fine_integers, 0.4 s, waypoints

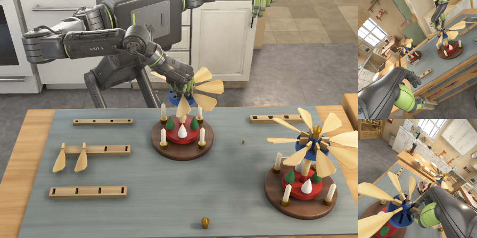R 514 -137 222, 5 9 -99, 64 76 10, 3, tips 15 34 124, 16 60 125, 7 45 63, -10 41 57, -22 41 51. L 360 268 310, 0 0 -100, -87 49 0, 32, tips 15 -23 124, 24 -71 125, 6 -70 126, -10 -40 66, -21 -39 60. Base. Camera 1348 -704 1008, -63 42 -66, 55 83 0
51412,-13689,22250,10673,29393,1628,295,1540,3420,12402,1645,5977,12514,676,4453,6349,-1010,4131,5717,-2194,4113,5139,35980,26843,30982,15806,-27140,75,3250,1510,-2295,12431,2363,-7050,12519,625,-7039,12580,-987,-3993,6609,-2111,-3927,5972,0,0,0

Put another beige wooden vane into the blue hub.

50636,-15064,25066,10566,29484,1472,521,1517,3290,12396,1570,6136,12515,579,4338,7225,-1009,4034,6572,-2076,3805,5771,35979,26874,30977,15810,-27148,80,3256,1526,-2302,12432,2412,-7101,12520,581,-7120,12581,-993,-3984,6604,-2169,-3940,5925,14,12,-2
